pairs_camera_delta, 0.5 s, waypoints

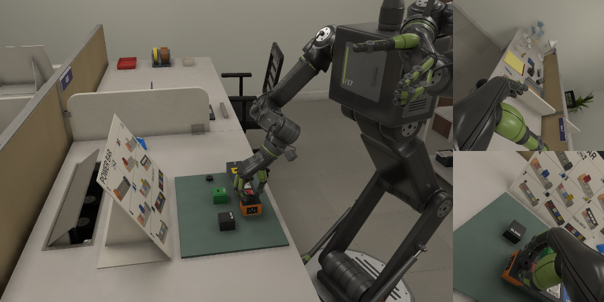R 74 134 1175, 2 89 45, -98 10 -16, 19, tips 15 29 124, 24 63 125, 6 63 125, -10 43 56, -22 42 51. L 258 -142 656, -92 30 -26, -40 -69 61, 96, tips 15 12 123, 21 -106 124, 4 -106 125, -13 -107 122, -28 -104 102. Base. Camera 734, -1 -89 -46

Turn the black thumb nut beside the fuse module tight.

R: position x=-1 y=-3 z=+0 rotation rx=+0.3 ry=-9.2 rz=-4.7 grip=+15 thumb thumb_x=+0 thumb_y=-9 thumb_z=+0 index index_x=+0 index_y=+10 index_z=+0 middle middle_x=+0 middle_y=+10 middle_z=+1 ring ring_x=+0 ring_y=-1 ring_z=+2 little little_x=+0 little_y=-1 little_z=+1 | L: position x=+0 y=-1 z=+1 rotation rx=-0.1 ry=+0.0 rz=+0.0 | base forward=+0 left=+0 turn_left=+0.0
